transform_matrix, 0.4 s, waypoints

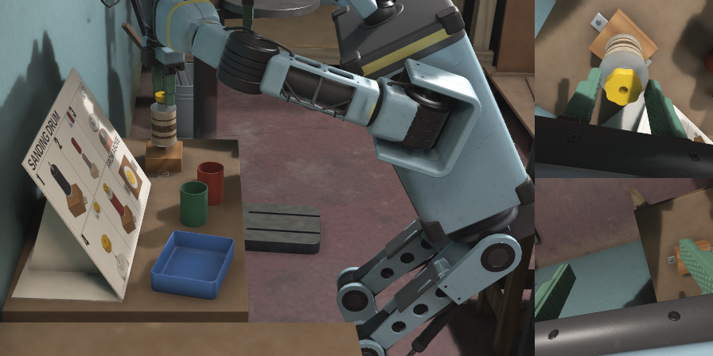R 401 -160 284, 0 0 -100, 0 100 0, 110. L 575 5 165, -1 0 -100, -53 85 0, 46. Camera 365 1787 929, -1 -88 -47, -100 -1 4
right matrix: -1.000 0.000 0.000 0.401 0.000 1.000 0.000 -0.160 0.000 0.000 -1.000 0.284; gripper: 0.110
left matrix: -0.845 -0.534 -0.007 0.575 -0.534 0.845 0.000 0.005 0.006 0.003 -1.000 0.165; gripper: 0.046

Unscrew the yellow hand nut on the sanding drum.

right matrix: -1.000 0.000 0.000 0.401 0.000 1.000 0.000 -0.161 0.000 0.000 -1.000 0.284
left matrix: -0.998 0.067 -0.006 0.575 0.067 0.998 0.002 0.005 0.006 0.001 -1.000 0.165; gripper: 0.006
